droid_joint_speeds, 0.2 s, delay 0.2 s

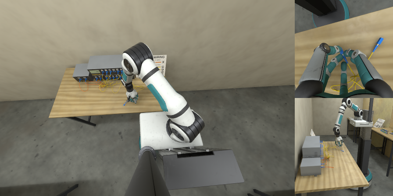R joints -38 57 101 7 40 9, 390 282 53, -28 -12 -95, 87 37 -31, 38, tips 0 -25 147, 9 -2 146, 16 22 140, -16 22 140, -9 -2 147. Torso joints 867. Base. Camera 2 185 950, 41 -3 -91, -8 -100 0

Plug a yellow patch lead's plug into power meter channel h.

[0.00, 0.00, 0.00, 0.00, 0.00, 0.00, 0.81, 0.000, 0.015, -0.008, 0.000, 0.000, 0.000, 0.000, 0.000, 0.000, 0.000, 0.000, 0.000, 0.000, 0.000, 0.000, 0.000, 0.000, 0.000, 0.00]
